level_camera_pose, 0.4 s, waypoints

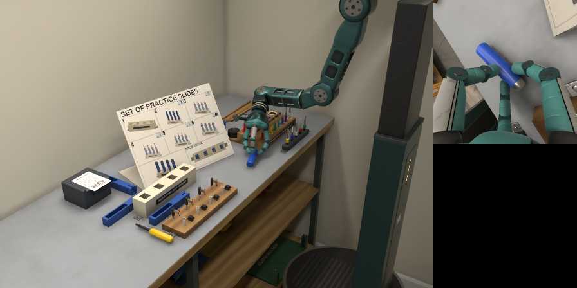R 131 886 1641, -14 86 -50, 23 52 83, 24, tips 0 -18 149, 18 11 152, -19 11 152. Base. Camera 922, -1 46 89, 100 2 0
R533721660486586450523552583024t500500500i500500500m500500500 B500500500

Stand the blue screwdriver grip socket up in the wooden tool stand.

R533706660486586450523551583009i483493491m517493491
